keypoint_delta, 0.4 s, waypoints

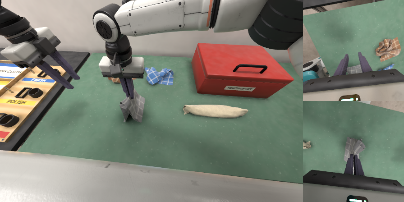R -90 352 282, 0 100 1, -100 0 5, 4. L -314 297 309, 15 99 3, 12 -5 99, 40. Base. Head 6 54. Camera 1269, 0 81 58, 100 0 0

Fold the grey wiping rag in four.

R510470491505500498495500498 L499501500501500502501501502 B500500500 E502497
